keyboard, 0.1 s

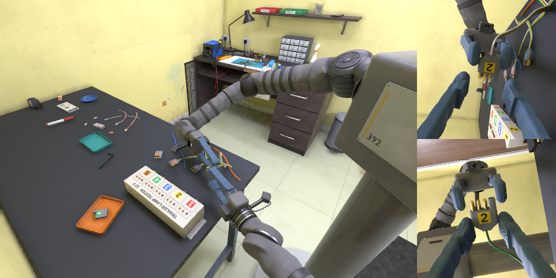R 18 516 526, 48 5 -87, -3 100 4, 31. L 12 513 464, -47 5 88, 2 100 -5, 46. Camera 629, 0 60 80, 100 1 0

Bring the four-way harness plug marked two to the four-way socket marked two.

R> a3 f4 i5 q1 j4 x10 L> d3 r4 s13 k5 e1 l2
